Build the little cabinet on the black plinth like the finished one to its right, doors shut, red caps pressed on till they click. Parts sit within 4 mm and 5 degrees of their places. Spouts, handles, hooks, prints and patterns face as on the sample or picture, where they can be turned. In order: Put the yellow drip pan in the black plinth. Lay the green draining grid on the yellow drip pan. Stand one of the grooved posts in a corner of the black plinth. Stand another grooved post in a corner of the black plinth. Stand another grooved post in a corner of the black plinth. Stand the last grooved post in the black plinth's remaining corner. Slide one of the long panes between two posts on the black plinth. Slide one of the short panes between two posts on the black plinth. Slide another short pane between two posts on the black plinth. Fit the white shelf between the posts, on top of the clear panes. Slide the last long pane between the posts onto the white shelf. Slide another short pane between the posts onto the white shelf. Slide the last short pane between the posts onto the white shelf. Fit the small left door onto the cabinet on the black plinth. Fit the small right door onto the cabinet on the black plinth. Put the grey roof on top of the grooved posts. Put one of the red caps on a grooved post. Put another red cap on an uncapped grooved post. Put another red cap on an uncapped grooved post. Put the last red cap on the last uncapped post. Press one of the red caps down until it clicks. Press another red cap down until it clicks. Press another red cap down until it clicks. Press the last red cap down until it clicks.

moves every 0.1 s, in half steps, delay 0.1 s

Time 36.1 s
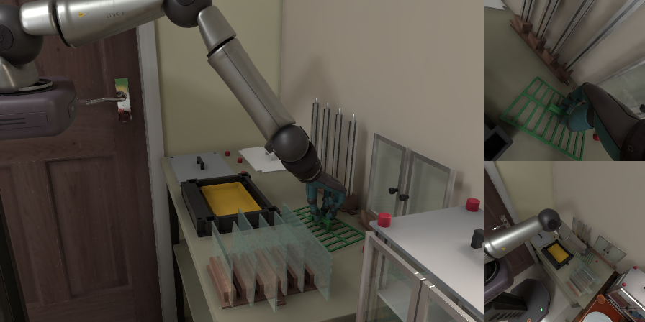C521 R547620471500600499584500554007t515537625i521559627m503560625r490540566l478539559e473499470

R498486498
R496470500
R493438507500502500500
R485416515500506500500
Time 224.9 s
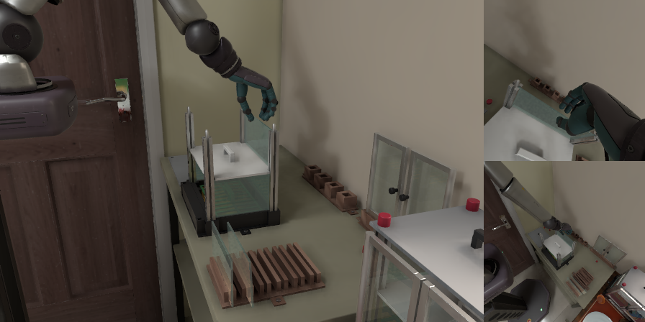C521 R509565503509599506595489530015t515532624i521563625m504562625r487563622l472570609e428444492

R485480387e496478438
R481500365l500499500
R480510353500500500500
R477514347
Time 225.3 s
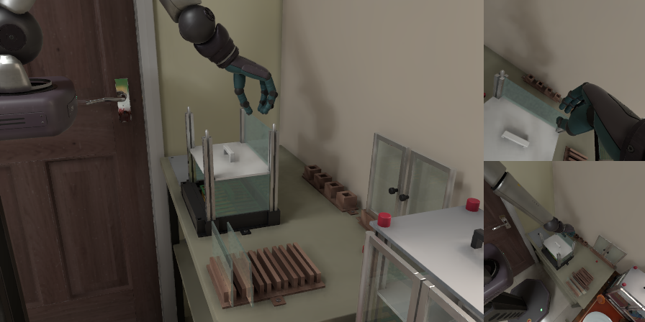C521 R508559489510599506595489530015t515532624i521562625m504562625r487563622l473565609e426439481

R477516345498500498500
R475516346
R477518345
R477518345e545524447
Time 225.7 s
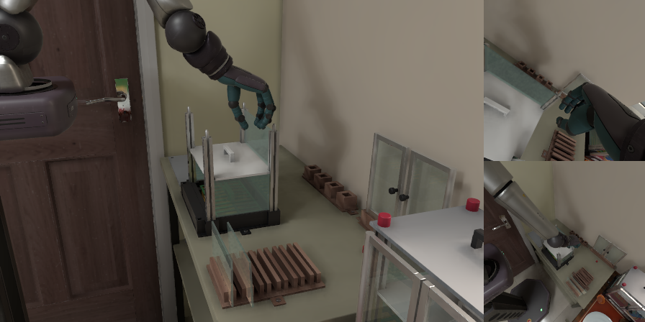C521 R505561465510599505595489530015t515532624i521562625m504562625r487563622l473565609e431440473

R477522345498502500500e551530445
R478528349e557538440
R478542355e566548433
R479562363
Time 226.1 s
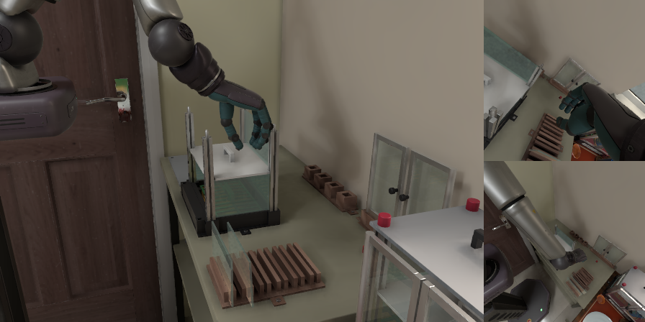C521 R502565440510599504595489530015t515532624i521562625m504562625r487563622l473565609e439444464

R481588383
R485608401
R487620429498502498500
R491622453
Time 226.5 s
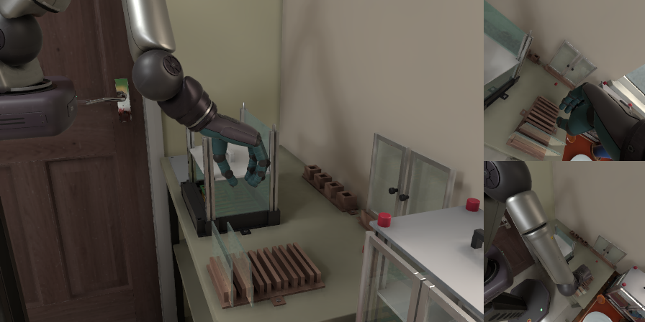C521 R499577421510599504595489529015t515532624i521562625m504562625r487563622l473565609e451456452

R494602476
R495574488
R496542496
hold
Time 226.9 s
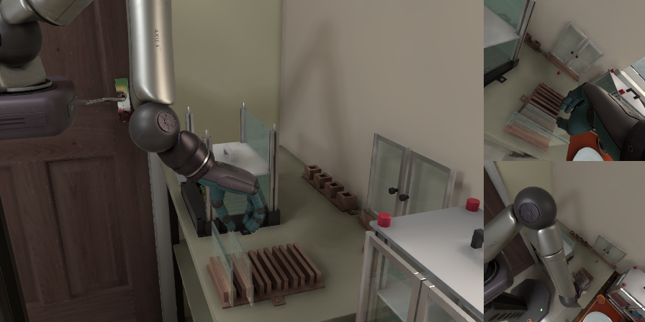C521 R498594415511599503595489529015t515532624i521562625m504562625r487563622l473565609e460470444

hold
hold
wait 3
R498498504
hold
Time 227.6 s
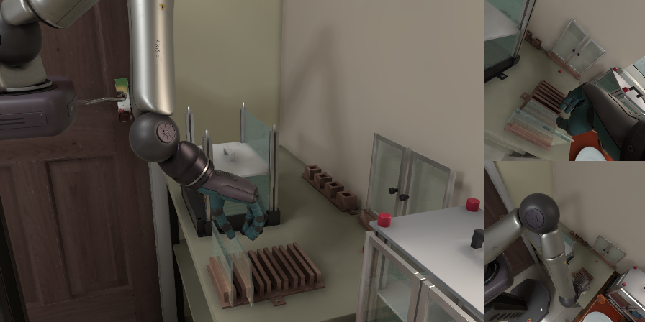C521 R498597414511599503595489529015t515532624i521562625m504562625r487563622l473565609e462472443

hold
hold
hold
R496514500
R496530500
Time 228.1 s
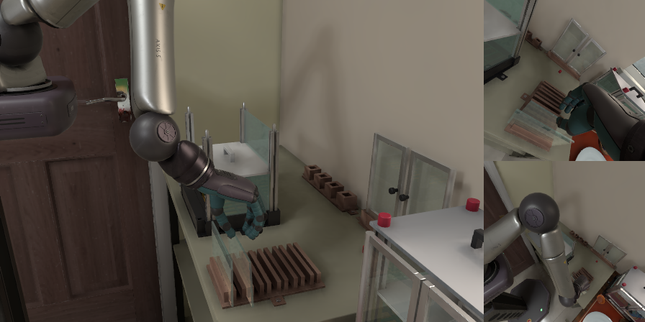C521 R498597415511599503595489529015t515532624i521562625m504562625r487563622l473565609e462472444

R496542500
R496544500
R498532500
hold
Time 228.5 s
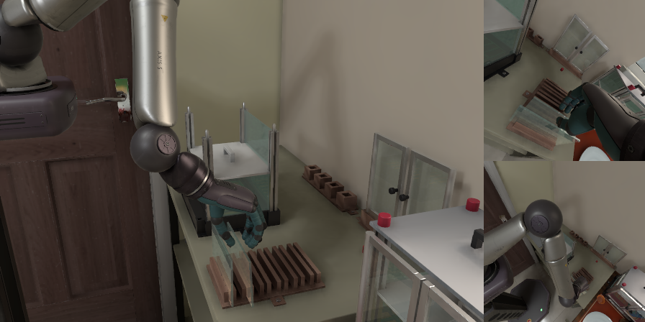C521 R498602415511599503595489529015t515532624i521562625m504562625r487563622l473565609e464476442

R498506500
hold
hold
hold
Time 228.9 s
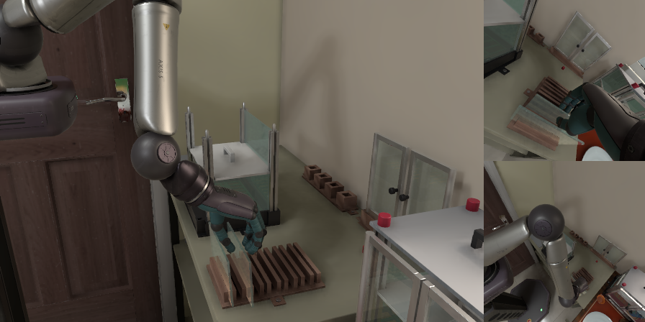C521 R498604415511599503595489529015t515532624i521562625m504562625r487563622l473565609e464478441

Rt501509500i501496500m500495501r500495500l500505500
hold
Ri500496500m500495500r500495500
Ri499496500
